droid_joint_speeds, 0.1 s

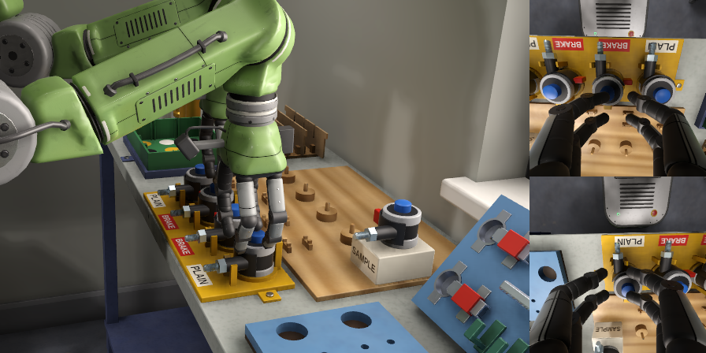R joints -9 -42 56 97 126 142 44, 340 -150 66, 3 2 -100, 0 100 2, 26, tips 18 -21 146, 18 20 146, -18 20 142, -18 -21 146. L joints -25 -27 54 84 124 145 57, 377 53 66, 0 -3 -100, 1 100 -3, 24, tips 18 21 147, 18 -19 142, -18 -20 146, -18 20 146. Torso joints 720. Base. Camera 60 -878 442, 35 86 -36, 93 -36 5

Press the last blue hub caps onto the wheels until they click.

[0.00, -0.01, 0.05, -0.02, -0.03, 0.04, -0.04, 0.78, 0.000, -0.026, 0.000, 0.000, 0.024, 0.002, 0.000, 0.029, 0.006, 0.000, -0.022, 0.001, 0.00, -0.01, 0.04, -0.01, -0.03, 0.04, -0.03, 0.76, 0.000, 0.018, 0.000, 0.000, -0.025, 0.006, 0.000, -0.018, 0.005, 0.000, 0.024, 0.005, -0.001, 0.000, 0.000, 0.00]
